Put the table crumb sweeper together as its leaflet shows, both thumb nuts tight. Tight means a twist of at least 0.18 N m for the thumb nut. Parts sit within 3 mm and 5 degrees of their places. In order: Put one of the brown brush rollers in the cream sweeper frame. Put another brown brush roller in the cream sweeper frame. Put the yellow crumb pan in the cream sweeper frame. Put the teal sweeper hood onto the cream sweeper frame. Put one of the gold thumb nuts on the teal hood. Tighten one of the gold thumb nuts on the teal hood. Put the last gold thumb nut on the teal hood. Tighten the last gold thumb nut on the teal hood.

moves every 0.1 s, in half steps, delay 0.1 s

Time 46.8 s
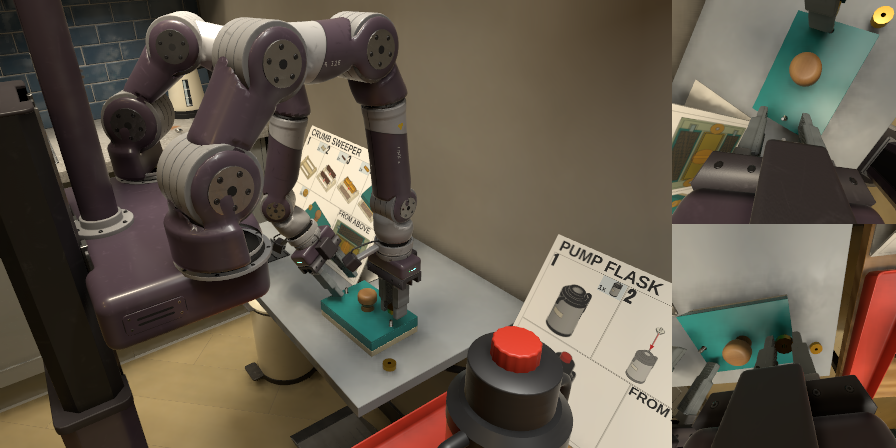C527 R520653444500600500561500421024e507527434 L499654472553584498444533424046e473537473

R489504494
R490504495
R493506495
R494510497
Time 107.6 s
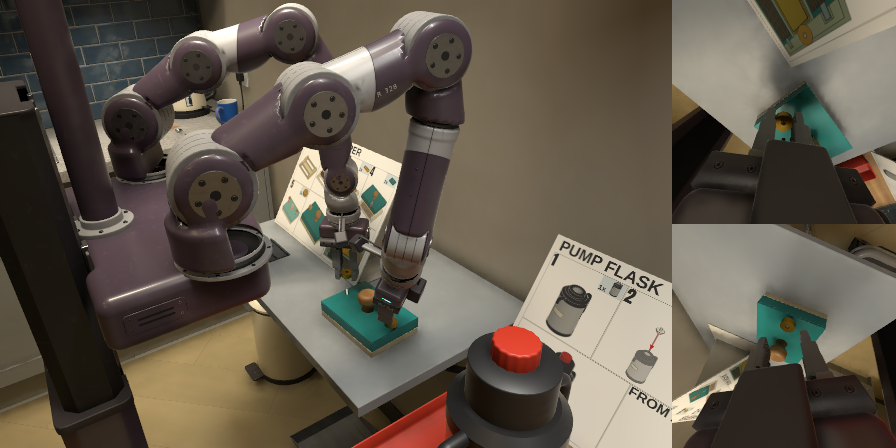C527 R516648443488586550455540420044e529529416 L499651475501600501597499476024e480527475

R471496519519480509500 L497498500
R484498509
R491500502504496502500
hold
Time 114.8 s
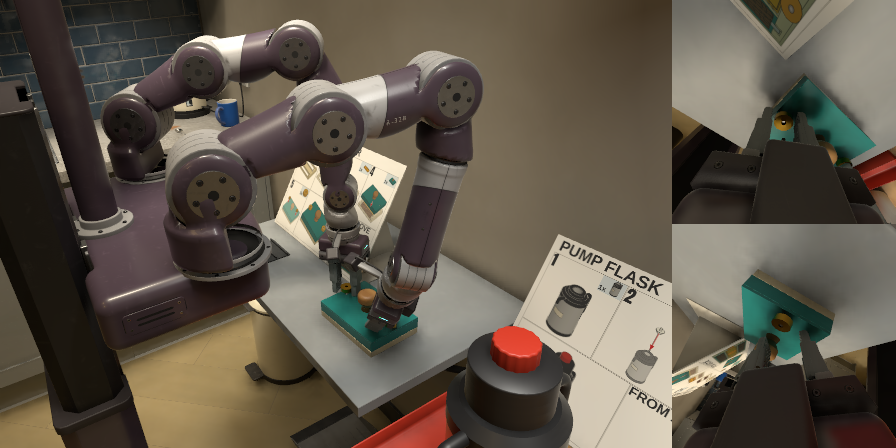C527 R512655446479580556461546420043e533540416 L499658472501600501598500479033e482533473

Re500506500 L497498500499384499500e506500500
L499498499500384500500
L500500500500382500500
L499500501499382499500
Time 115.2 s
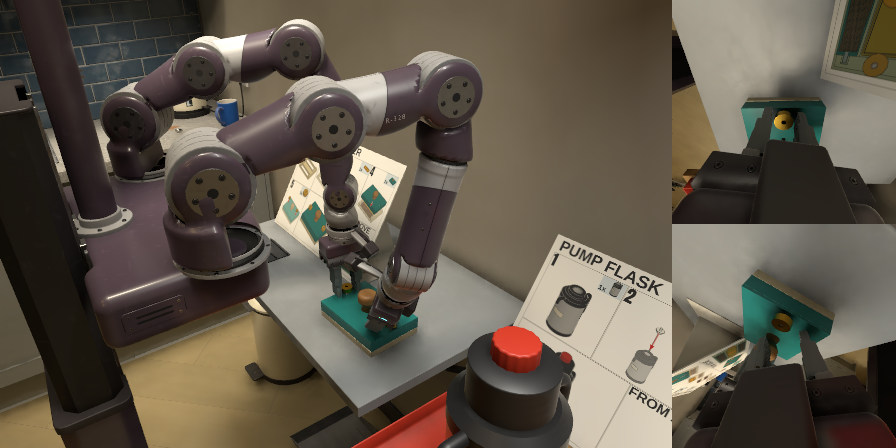C527 R512655446479580556461546420043e533540416 L499658472500600501581499559033e483533473

L499498501499382499500
L497498500499392499500
L497498500500430500500
hold
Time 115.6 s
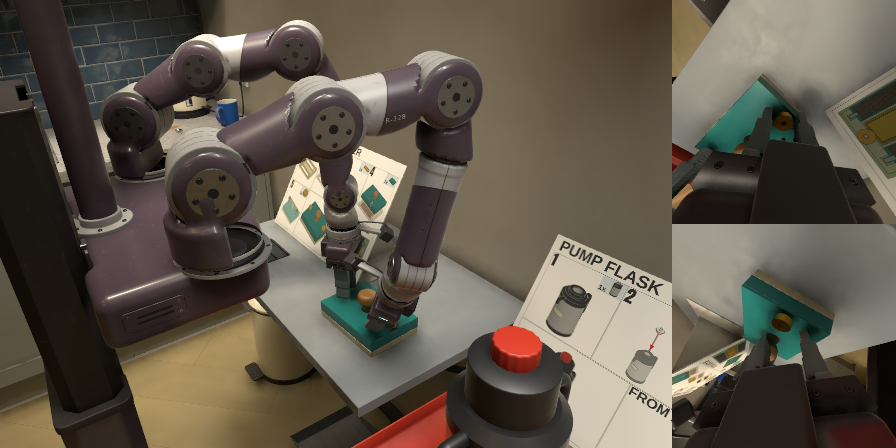C527 R512655446479580556461546420043e533540416 L499658472500600500521499598033e482533473

L497498500500496500500
hold
hold
L500500500500548500481
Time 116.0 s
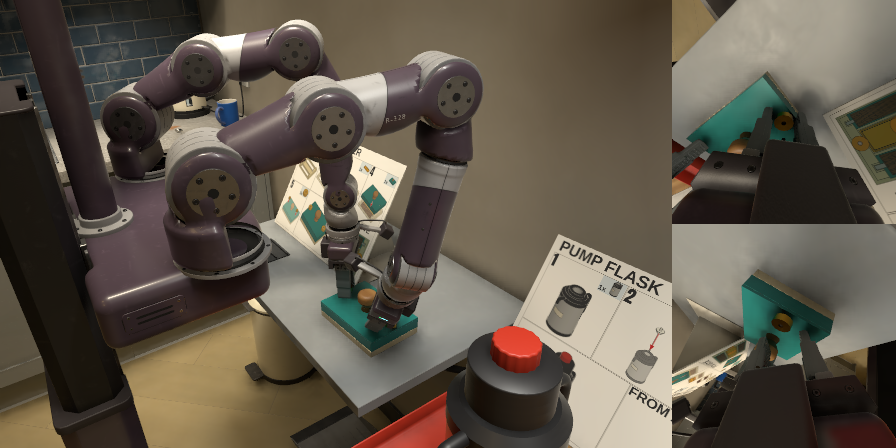C527 R512655446479580556461546420043e533540416 L498658472500600500519499598033e482533473

L500500500500596500500
L500500500501618499500
L500500500501618499500
L499500501501618501500
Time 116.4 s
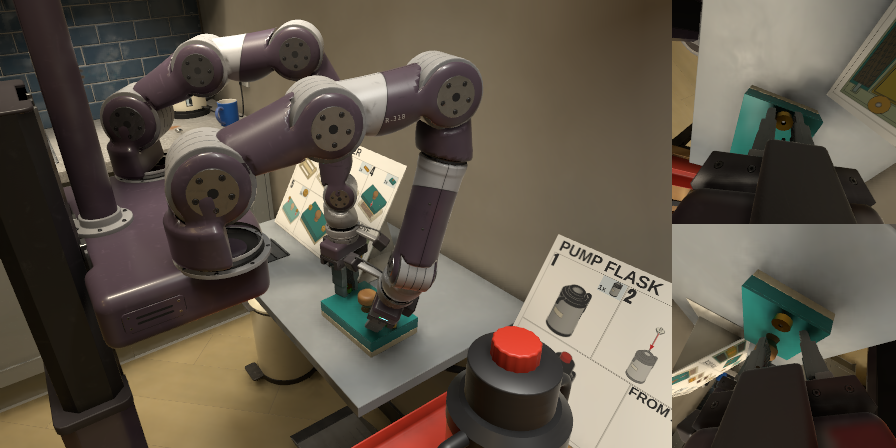C527 R512655446479580556461546420043e533540416 L499658472501600501575499566024e482533473

L497500500501618501500
L497500500501618501500
L497500500501618501500
L497500500501618501500
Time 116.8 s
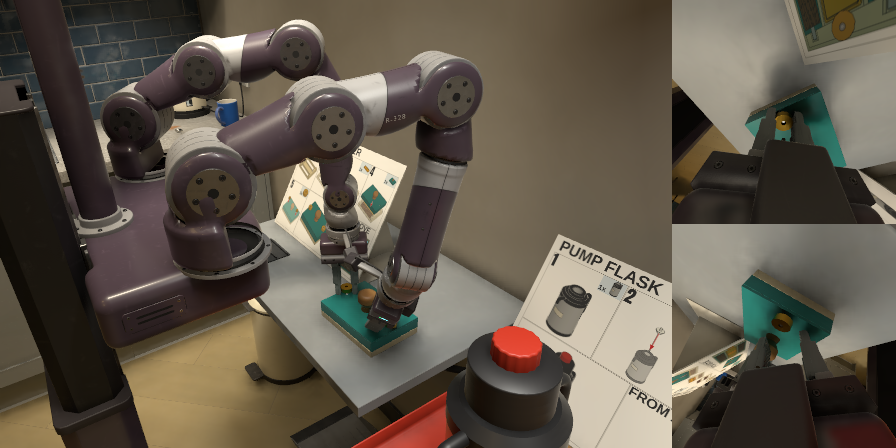C527 R512655446479580556461545420043e533540416 L499658472501600501597500476024e483533473

L497500500501616501500
L497500500501618501500
L497500500501618501500
L497500500501618501500
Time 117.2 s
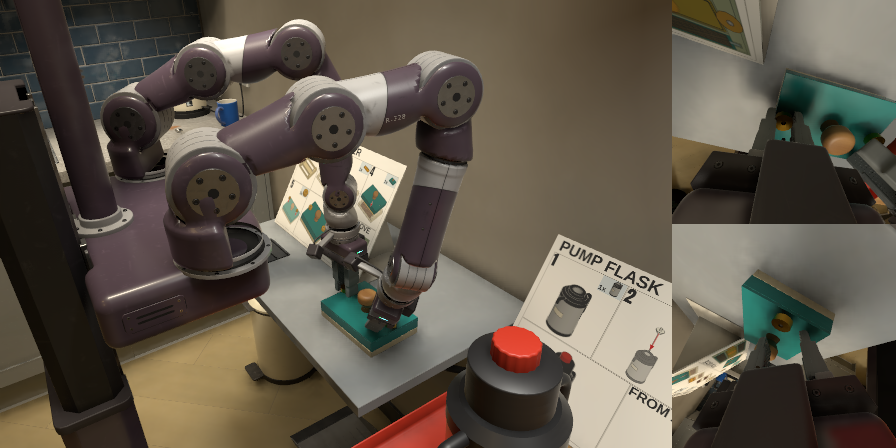C527 R512655446479580556461545420043e533540416 L499658472501600500547500411024e483533473

L499500501501618501500
L499500501501618501500
L499500501503618500500
L499500501503618500500
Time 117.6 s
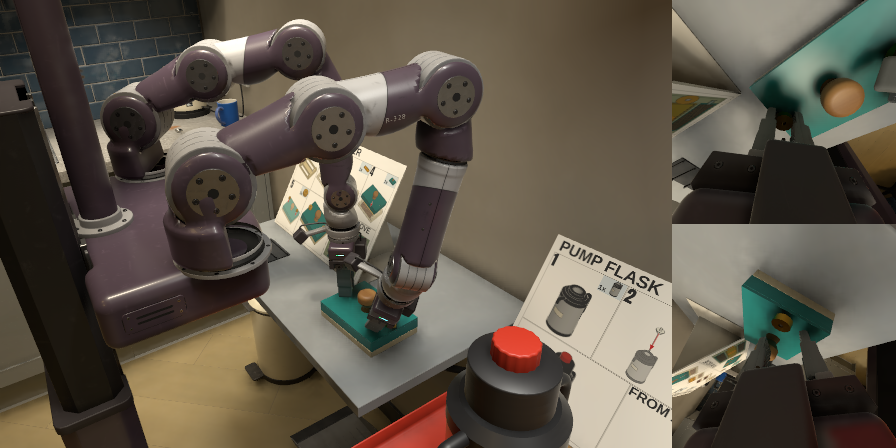C527 R512655446479580556461546420043e533540416 L499658472501600500475500403024e483533473

L499500501503620500500
L499500501501618501500
L499500501501618501500
L499500501501618501500
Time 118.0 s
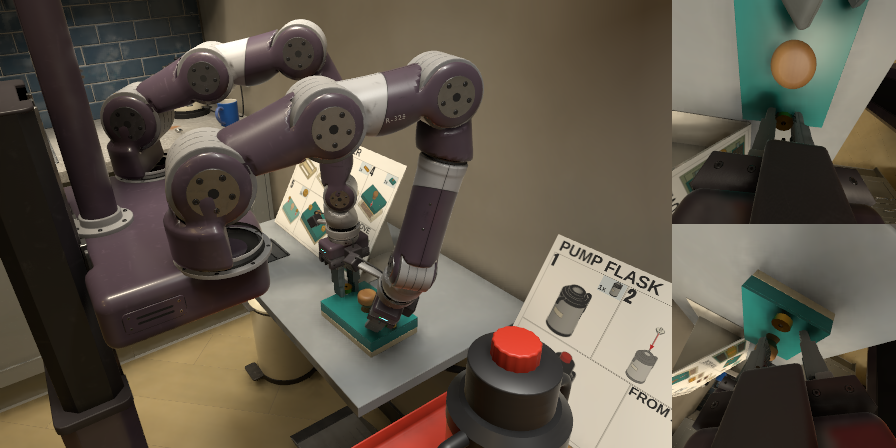C527 R512655446479580556461546420043e533540416 L498658472500600500410500456024e484533473

L499500501500618500500
L499500501500618500500
L499500501503618500500
L499500501503618500500
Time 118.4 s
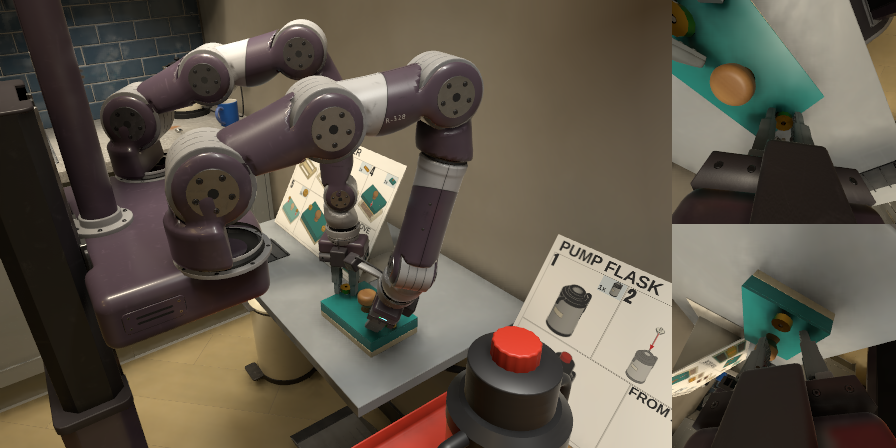C527 R512655446479580556461546420043e533540416 L498658472500600501412500548024e484533473

L500500500501618501500
L500500500501618501500
L500498500500610500500
L500498500500570500500
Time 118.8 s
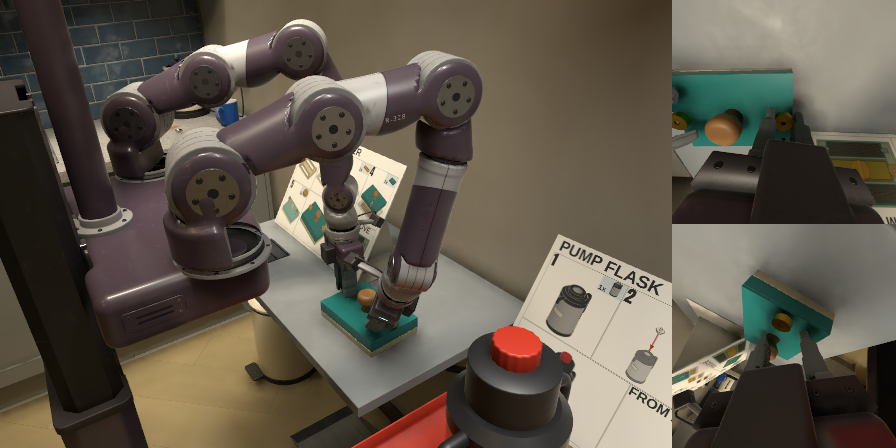C527 R512655446479580556461545420043e533540416 L498658472501600501478499597024e484533473

hold
L500498500500504500500
hold
hold
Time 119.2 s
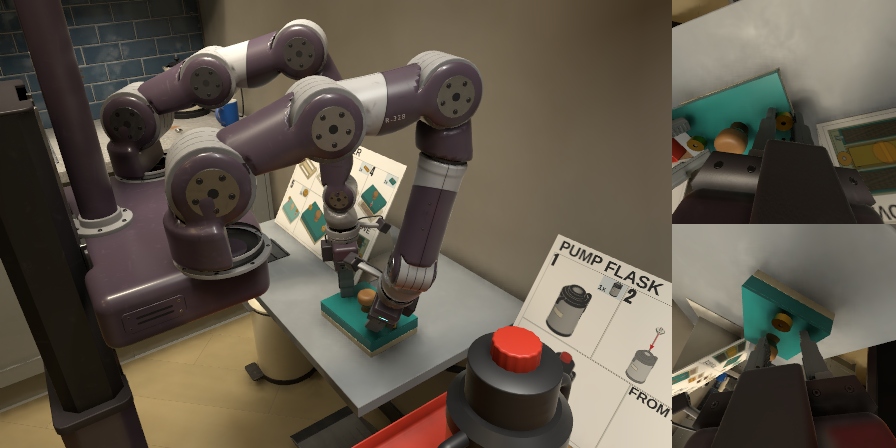C527 R512655446479580556461546420043e533540416 L498658472501600501489500599024e484533473

L499498501500452500510
L499498501500404500509
L497500500500384500500
L499500499499382499500
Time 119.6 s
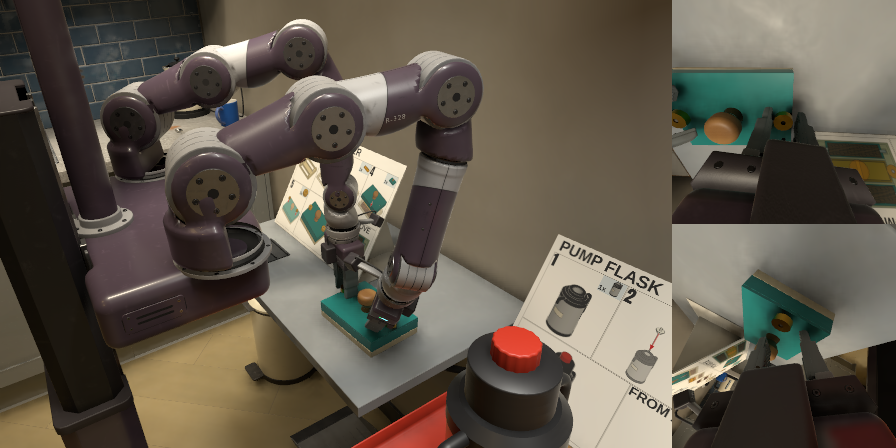C527 R512655446479580556461546420043e533540416 L499658472500600501448500586033e484533473

L497498500499382499500
L499498501499382499500
L499498501500382500500
L497500500500382500500
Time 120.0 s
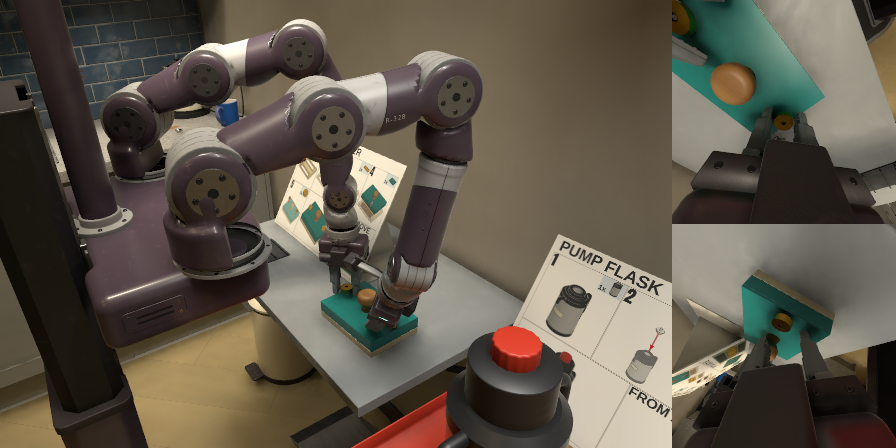C527 R512655446479580556461546420043e533540416 L499658472501600500400501507033e484533473

L497500500500382500500
L499498499499382499500
L497498500499382499500
L499498501499382499500
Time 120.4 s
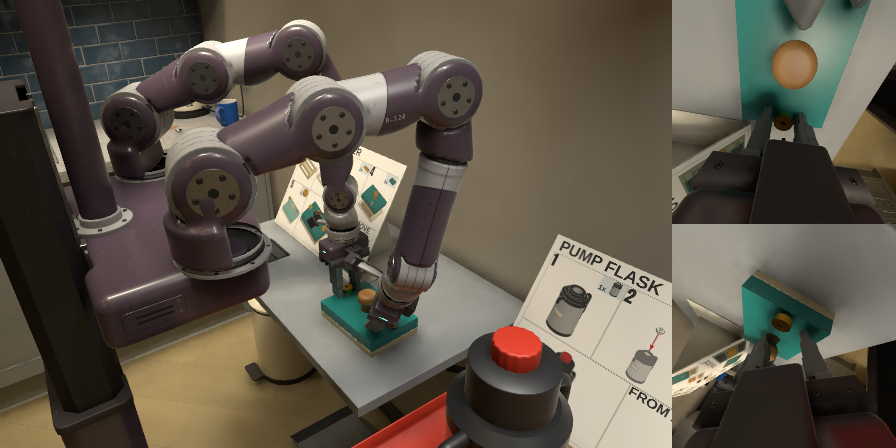C527 R512655446479580556461546420043e533540416 L499658472501600501429501430033e483533473

L499500501499382499500
L497500500499382499500
L497498500499382501500
L497498500499382501500
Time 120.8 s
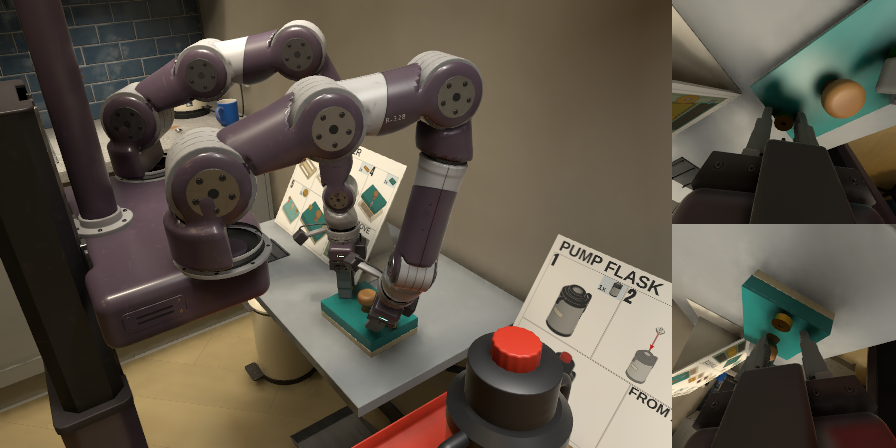C527 R512655446479580556461546420043e533540416 L498658472500600501507501400033e483533473

L500498500499382499500
L497500500499382499500
L497498500499382499500
L497498500500384500500
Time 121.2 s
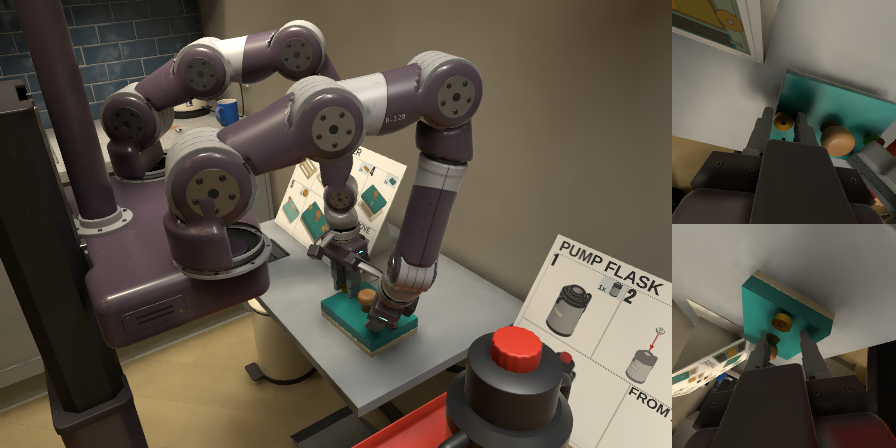C527 R512655446479580556461546420043e533540416 L499658472500600500573500432033e483533473

L499498501500384500500
L497500500499382499500
L497500500499382499500
L500498500499382499500
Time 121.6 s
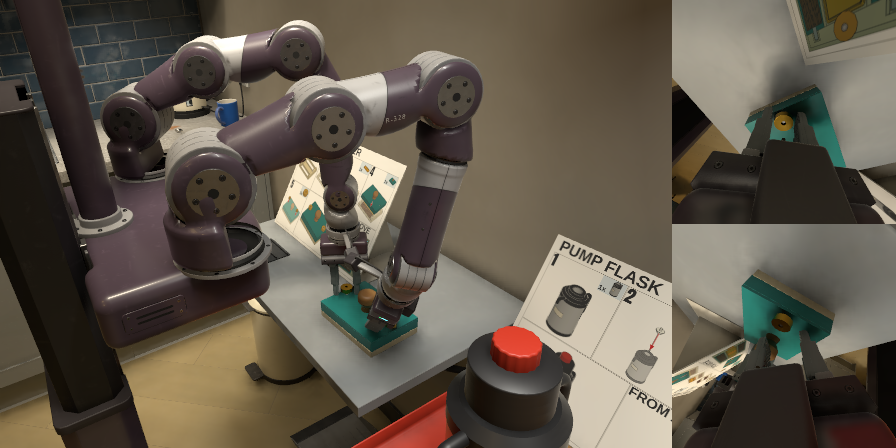C527 R512655446479580556461546420043e533540416 L499658472500600500598500520033e483533473

L499498501499382499500
L497498500499382499500
L497498500500382500500
L499500499500390500500
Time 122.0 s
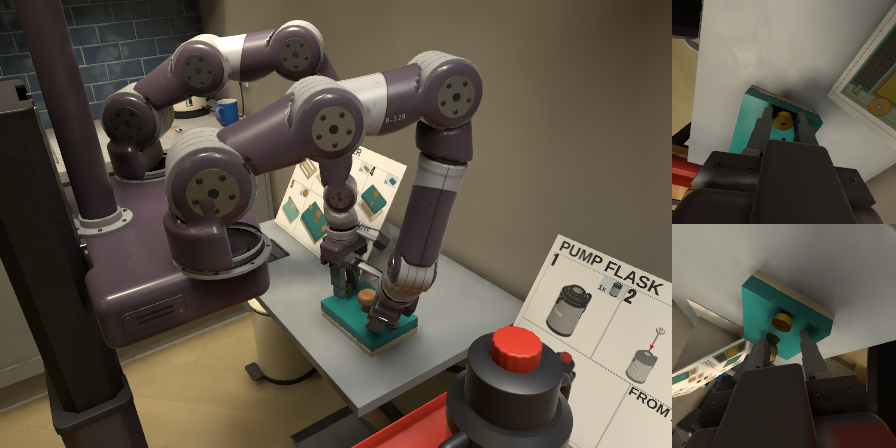C527 R512655446479580556461546420043e533540416 L499658472500600500549499587033e482533473

L499500501500430500500
hold
L499498501500496500500
hold
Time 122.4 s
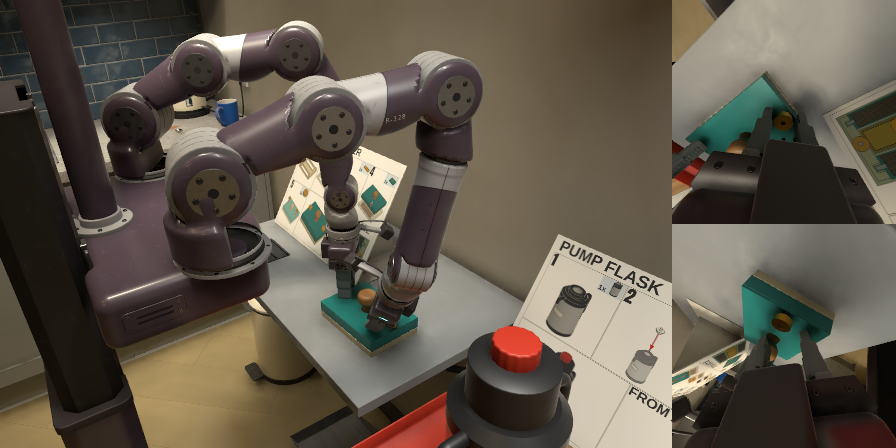C527 R512655446479580556461546420043e533540416 L499658472500600501520499598033e482533473

L499498499500508500481
L497498500500548500500
L497500500501590499500
L497500500501614499500
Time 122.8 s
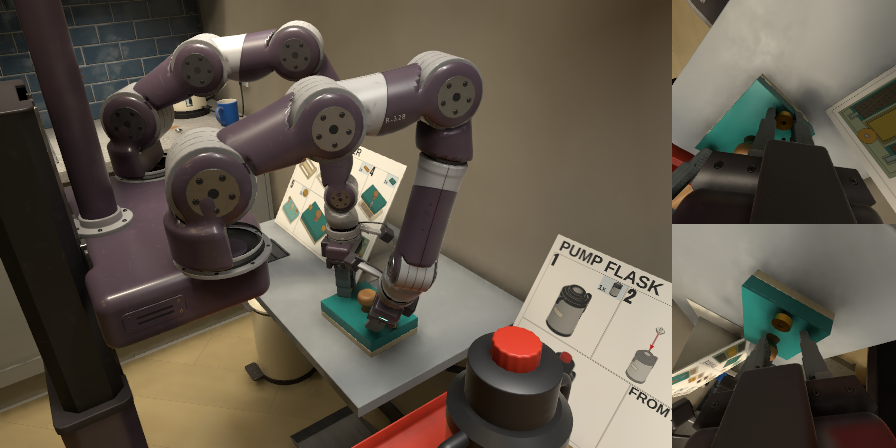C527 R512655446479580556461546420043e533540416 L499658472501600501549499587024e482533473

L499500501501618501500
L499500501501618501500
L499500501501618501500
L499500501500618500500
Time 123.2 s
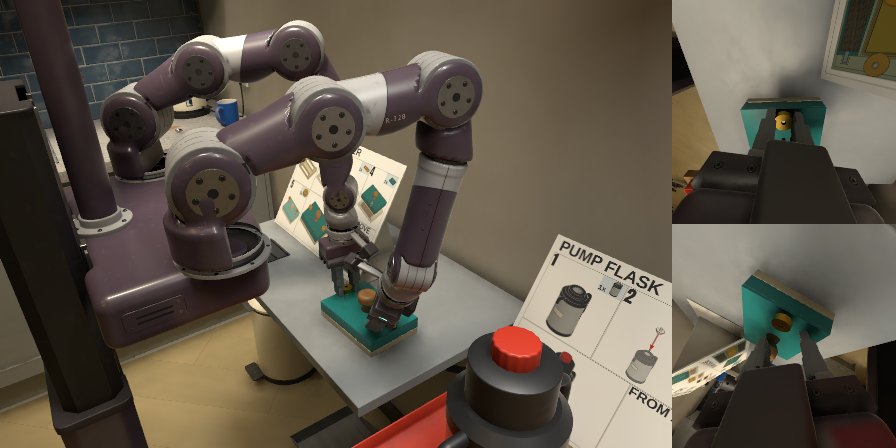C527 R512655446479580556461546420043e533540416 L499658472500600501598499520024e483533473

L499500501500618500500
L499500501501618501500
L499500501501618501500
L499500501501618501500
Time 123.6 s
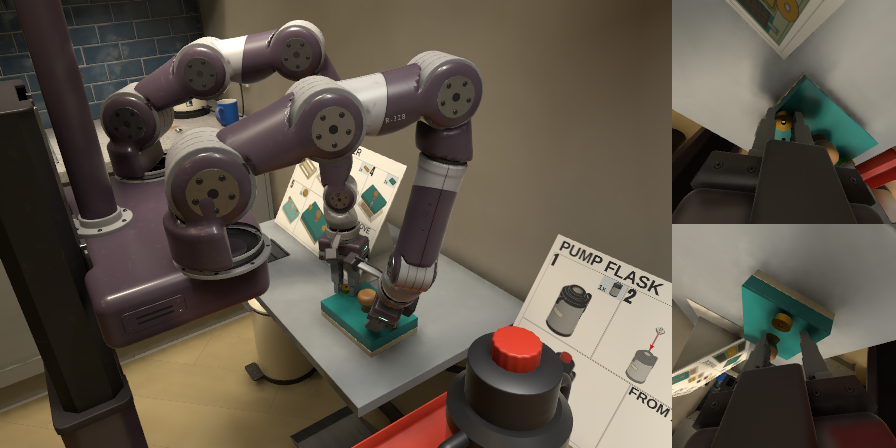C527 R512655446479580556461546420043e533540416 L498658472501600500585500447024e483533473

L499500501501618501500
L499500501501618501500
L499500501501618501500
L500500500503618500500
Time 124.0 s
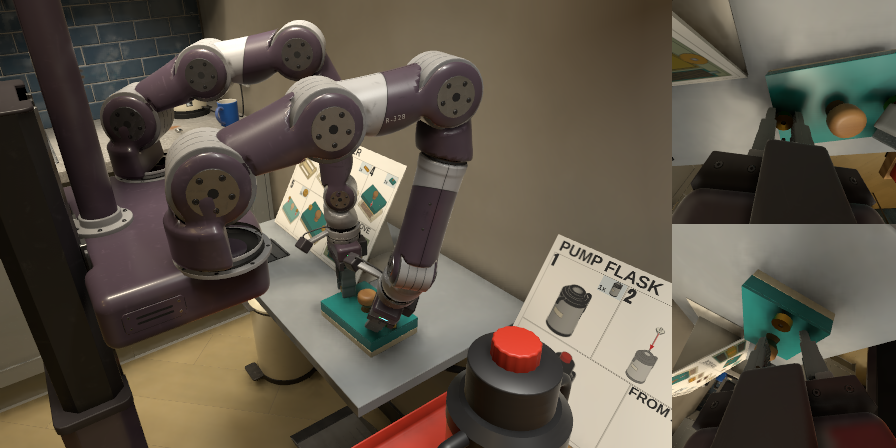C527 R512655446479580556461546420043e533540416 L498658472500600500517500401024e483533473

L500498500503618500500
L500498500501618501500
L500498500501618501500
L500498500500618500500
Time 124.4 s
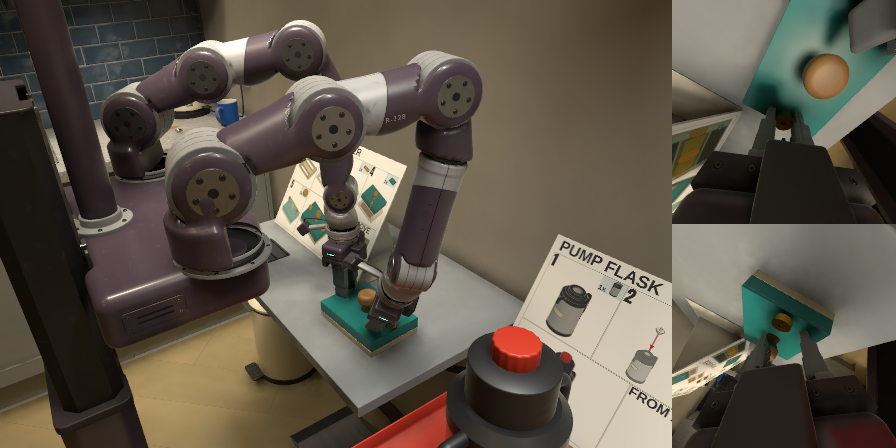C527 R512655446479580556461545420043e533540416 L498658472500600501437500422024e483533473

L500498500500618500500
L500498500501618499500
L497498500501618499500
L497498500500618500500
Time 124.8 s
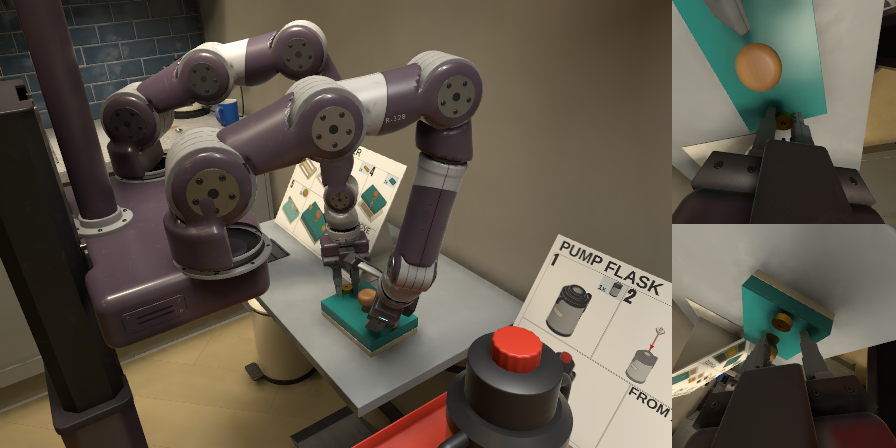C527 R512655446479580556461545420043e533540416 L499658472500600501400500507024e484533473

L497498500500618500500
L500500500501618501500
L499500501501616501500
L497498500500618500500
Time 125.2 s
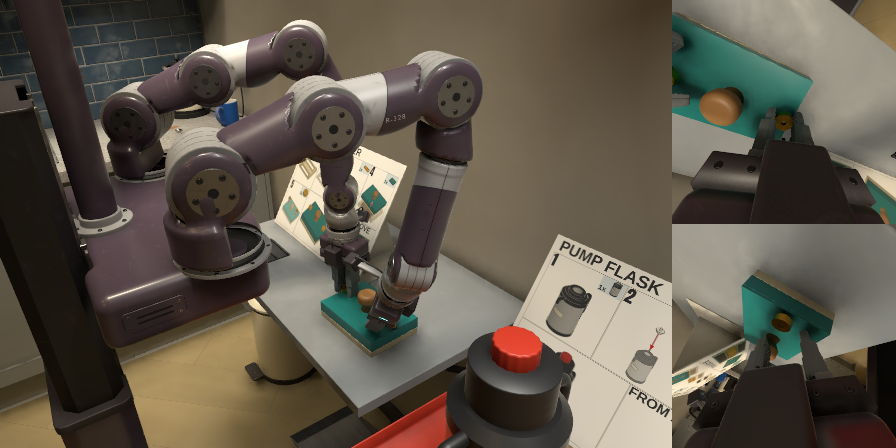C527 R512655446479580556461546420043e533540416 L499659472500600501440500580024e484533473

L497498500500610500500
L499498501500570500500
L499498501500528500500
hold
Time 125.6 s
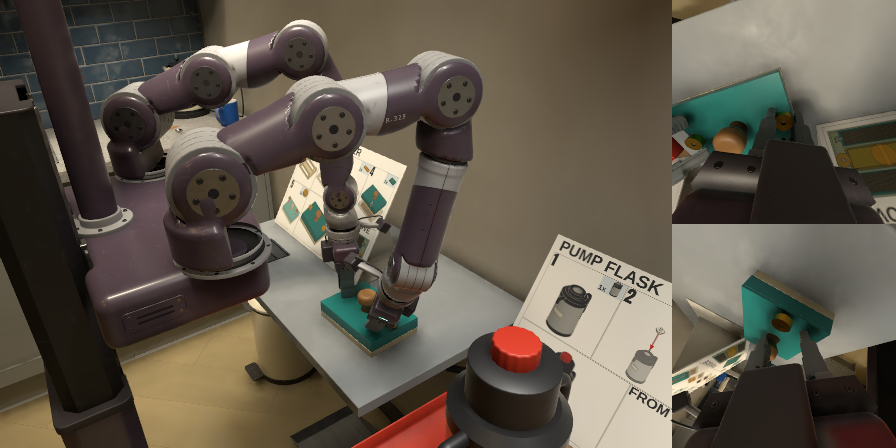C527 R512655446479580556461546420043e533540416 L499659472501600500489500599024e484533473

hold
L499498501500452500510
L499498501500404500509
L499498501500382500500
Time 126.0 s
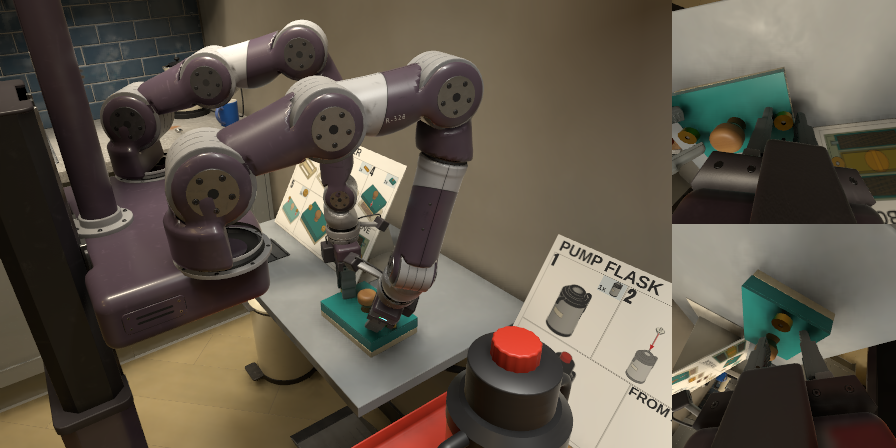C527 R512655446479580556461546420043e533540416 L499659472500600500467500594034e484533473

L499500499499382499500
L497500500499382499500
L497498500500384500500
L499498501500382500500
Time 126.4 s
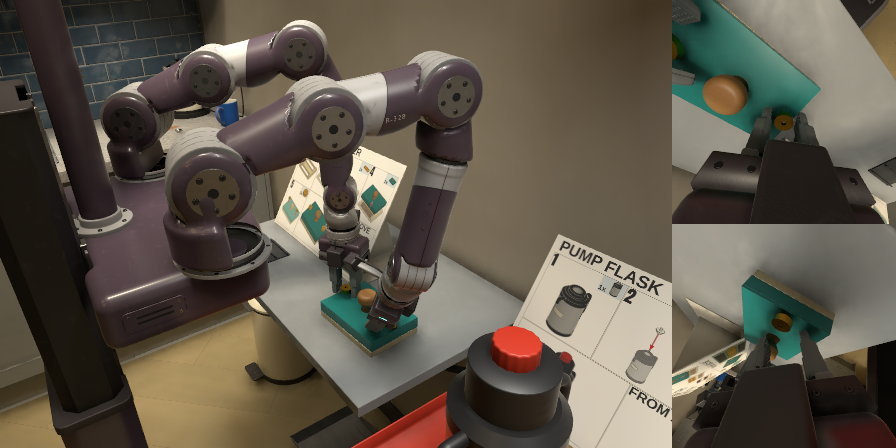C527 R512655446479580556461545420043e533540416 L499659472501600500404500527033e484533473

L497500500500382500500
L499500501499382499500
L500498500499382499500
L497498500500382500500
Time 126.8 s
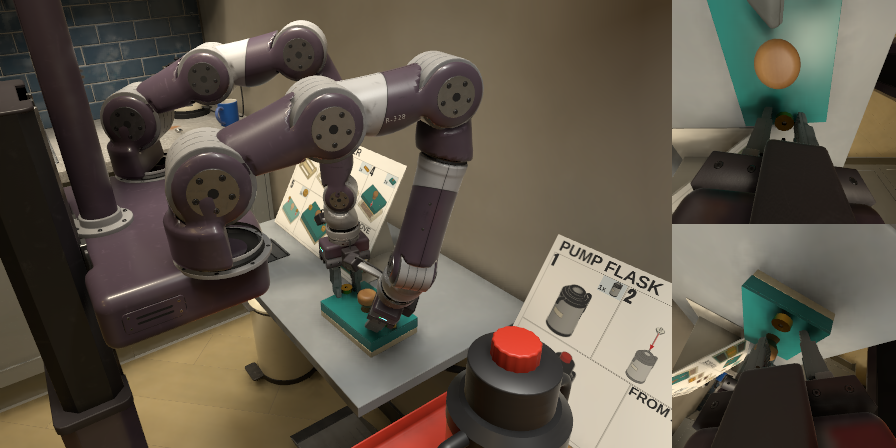C527 R512655446479580556461545420043e533540416 L499659472501600500416501445033e484533473

L497498500500384500500
L497498500499382499500
L497498500499380499500
L499500501499382499500
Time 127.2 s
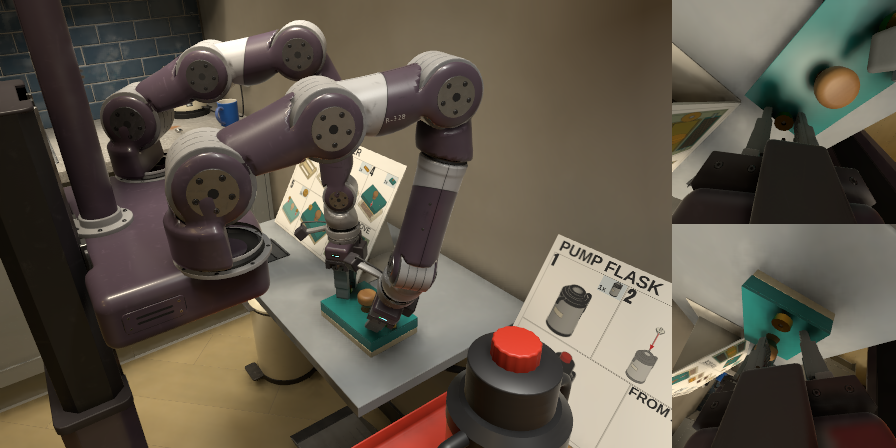C527 R512655446479580556461546420043e533540416 L499658472501600501486501401033e483533473

L497500500499382499500
L499498499499382499500
L499498499499382499500
L499498501499384499500
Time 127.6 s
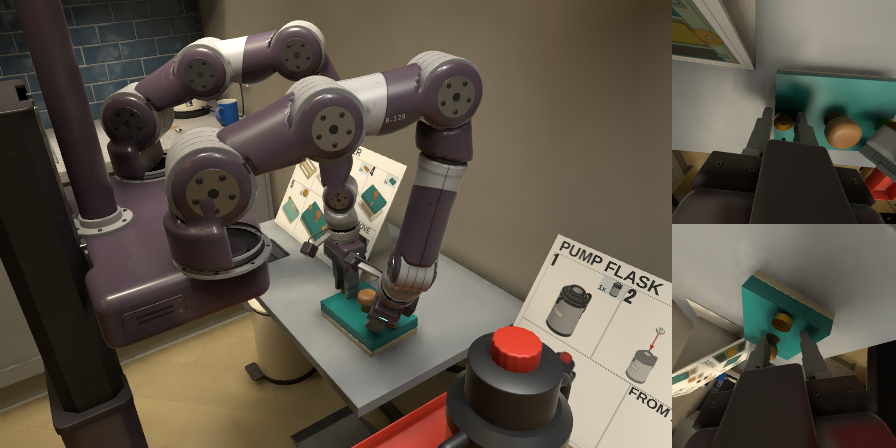C527 R512655446479580556461545420043e533540416 L499658472501600501566500425033e483533473

L499500501497382500500
L497500500497382500500
L497498500500384500500
L497498500500384500500
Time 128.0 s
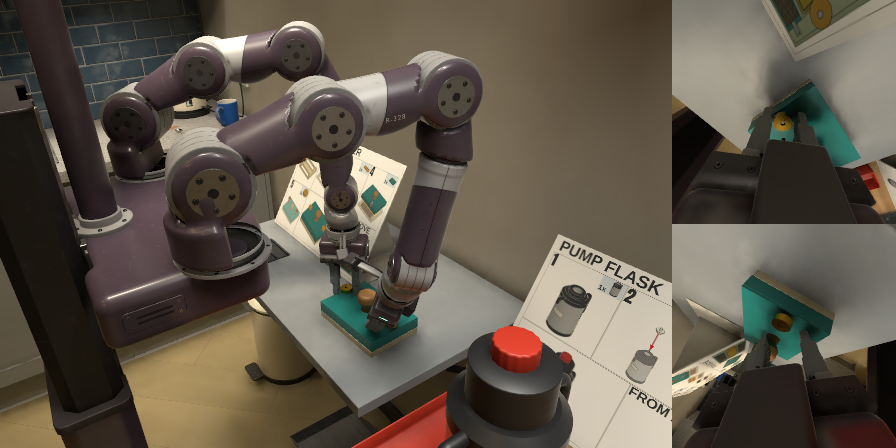C527 R512655446479580556461545420043e533540416 L499659472500600500600500500033e483533473

L497498500499382499500
L497500500499382499500
L499498501500384500500
L500498500500382500500
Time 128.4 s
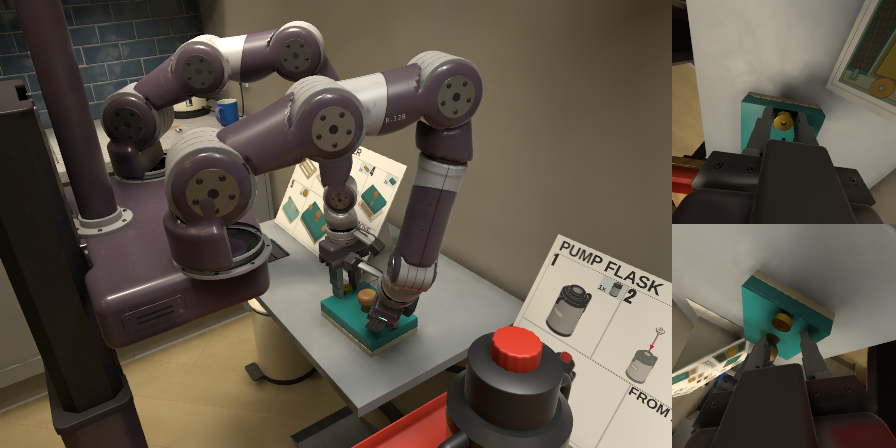C527 R512655446479580556461545420043e533540416 L498659472500600500566500575033e483534473

L500498500499390499500
L497500500499430499500
L497500500500472500500
hold
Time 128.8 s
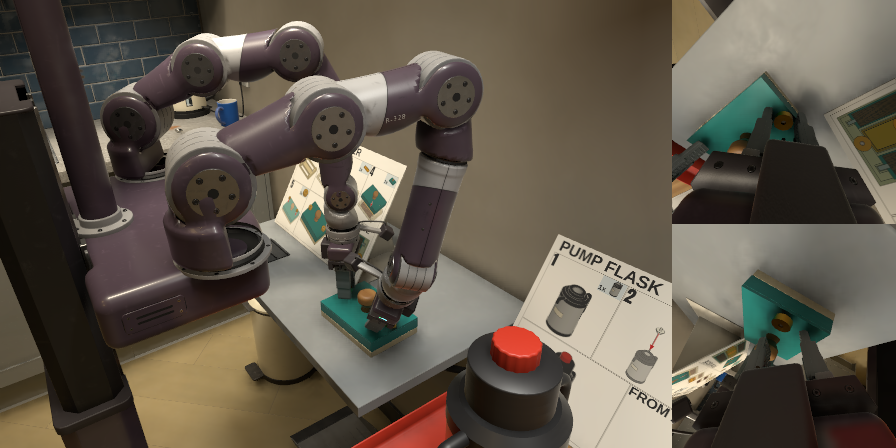C527 R512655446479580556461545420043e533540416 L499659472500600500520500598033e482534473

L499498501
L499498501500510500481
L499498501501548499500
L497498500501590499500
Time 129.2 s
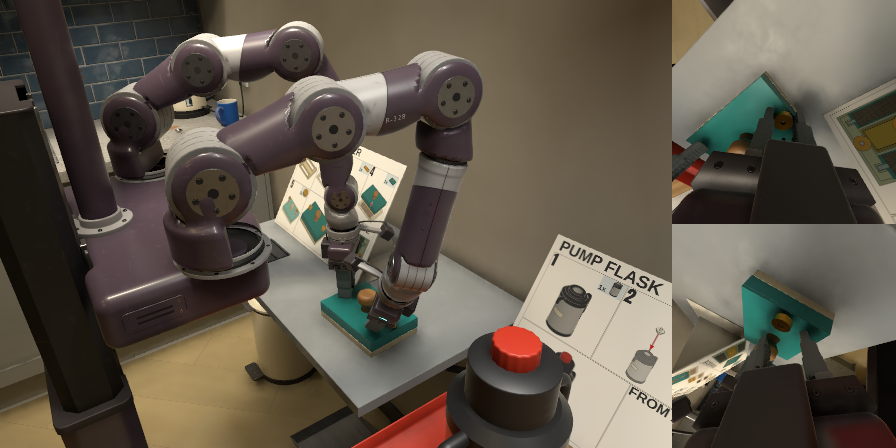C527 R512655446479580556461545420043e533540416 L499659472500600501532499595025e482534473

L497500500501614501500
L499500501501618501500
L499500501500618500500
L499500501500618500500
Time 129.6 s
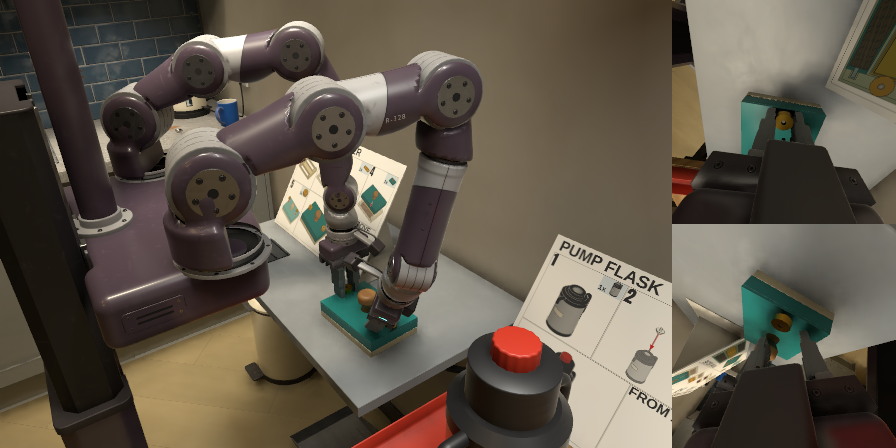C527 R512655446479580556461546420043e533540416 L498659472500600501587499550025e483533473

L499500501501618501500
L499500501503616500500
L500500500501618501500
L500498500501618501500
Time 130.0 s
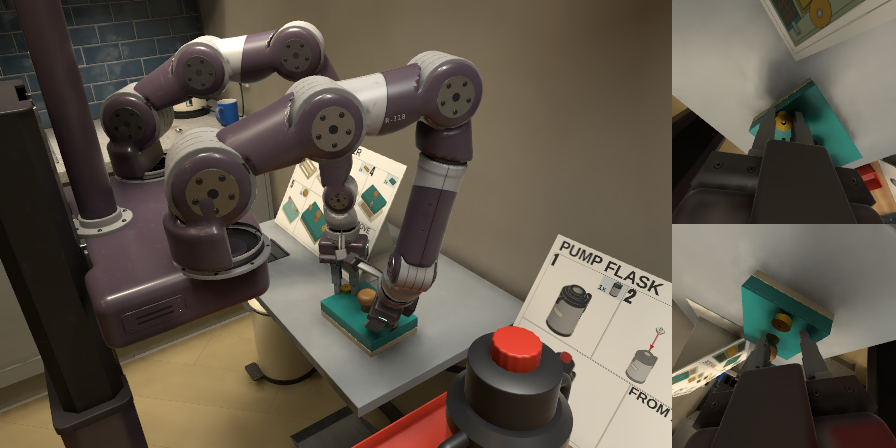C527 R512655446479580556461546420043e533540416 L498659472500600501590500457025e483533473

L500498500500616500500
L500498500500618500500
L500498500501618501500
L500500500501614501500
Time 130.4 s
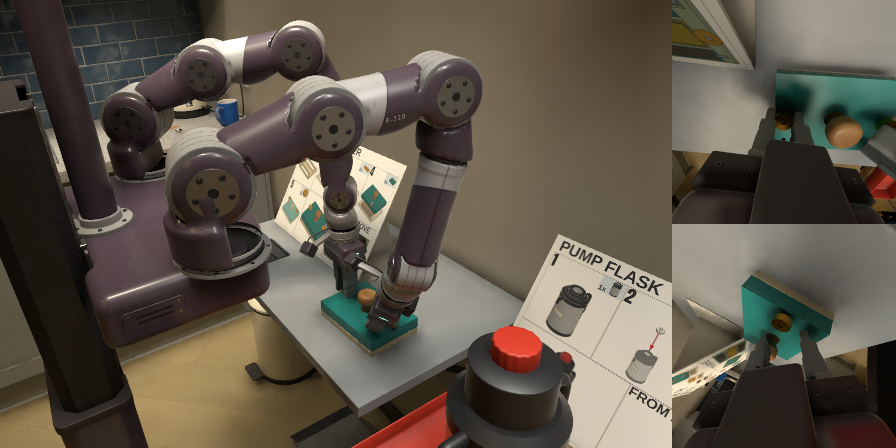C527 R512655446479580556461545420044e533540416 L498659472500600500528500404025e483533473

L500500500501586501500
L500498500501556499500
L500498500501542499500
L499498499500540500500
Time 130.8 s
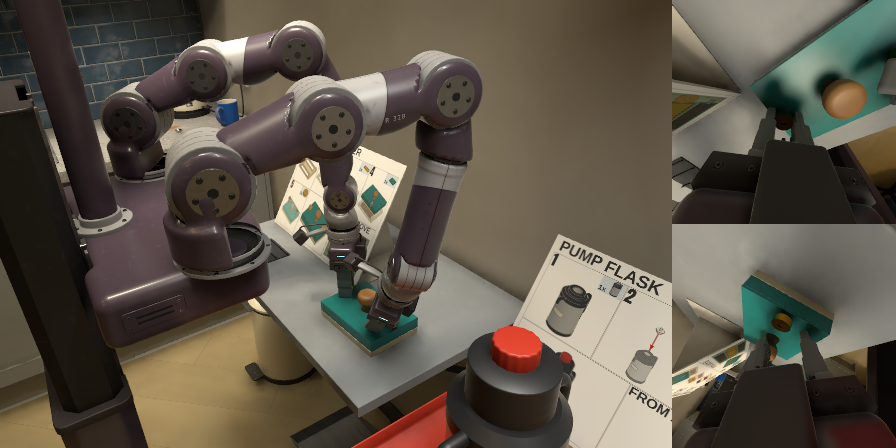C527 R512655446479580556461545420044e533540416 L498659472501600500479501402025e483533473

L499498499500538500500
L499498499500544500500
L499498499500570500500
L499498499503598500500
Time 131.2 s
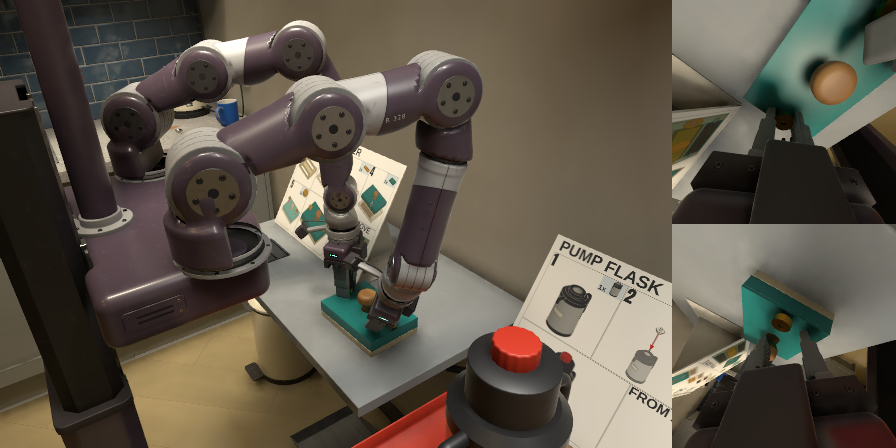C527 R512655446479580556461545420044e533540416 L498659472501600500444500417025e483533473

L499498499503614500500
L500500500501618501500
L500498500500618500500
L500498500500618500500
